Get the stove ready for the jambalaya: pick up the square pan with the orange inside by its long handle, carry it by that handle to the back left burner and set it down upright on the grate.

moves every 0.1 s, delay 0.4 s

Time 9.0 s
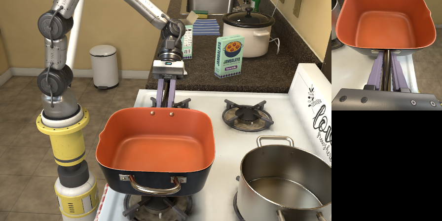C531 R499612437489564424401500515017e446530491

R518490550496487500500
R521491549496485500500
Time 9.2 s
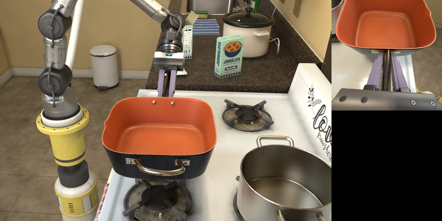C531 R500610447491564424401500512017e445529495

R523493545496483501500
R524495541497482500500
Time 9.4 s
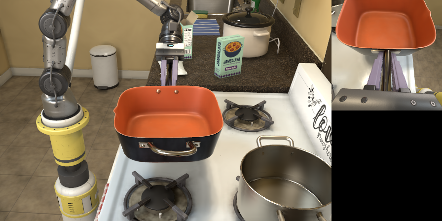C531 R503607458496565424400500505017e444529499

R524496535496482500500
R524497530496482500500
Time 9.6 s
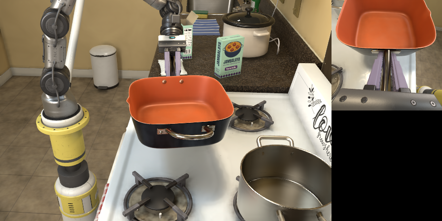C531 R507605470503565424400500496017e443529502

R523499525496482499500
R522501521497482498500
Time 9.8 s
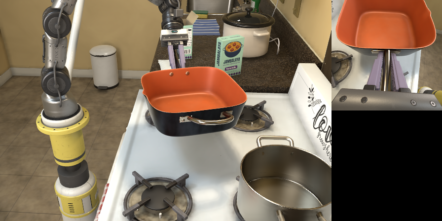C531 R512604480513565425402499482017e444529506

R521502517496483499500
R522503514496483499500
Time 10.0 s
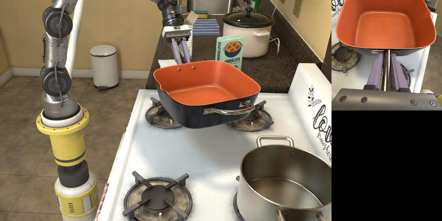C531 R518604488523565428405499468017e443529508

R524508513497484498500
R527514513497485497500
